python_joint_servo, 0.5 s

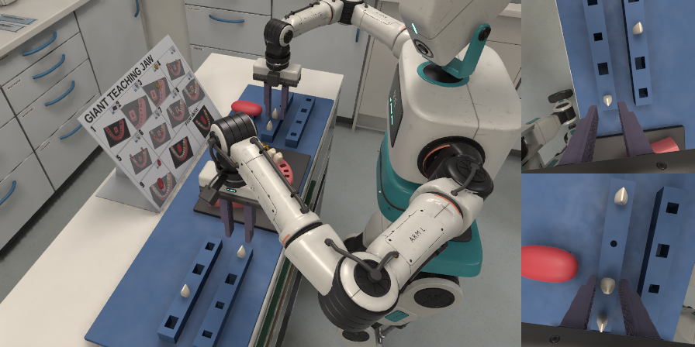R joints 95 48 -89 107 94 -94 -23, 441 -214 58, 0 0 -100, -99 13 0, 36. L joints 101 59 -84 105 100 -103 -51, 434 297 127, 0 0 -100, 99 -13 0, 32. Torso joints 354. Base. Camera 298 786 799, 13 -70 -70, -98 -19 0
right.servo_j([1.654, 0.845, -1.552, 1.871, 1.646, -1.635, -0.410])
right.gripper.move(0.036)
left.servo_j([1.765, 1.032, -1.473, 1.832, 1.740, -1.802, -0.882])
left.gripper.move(0.032)
torso.move(0.354)
base.move(0.000, 0.000, 0.000)

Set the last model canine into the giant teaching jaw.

right.servo_j([1.668, 0.843, -1.541, 1.868, 1.662, -1.653, -0.410])
right.gripper.move(0.000)
left.servo_j([1.765, 1.032, -1.473, 1.833, 1.740, -1.802, -0.882])
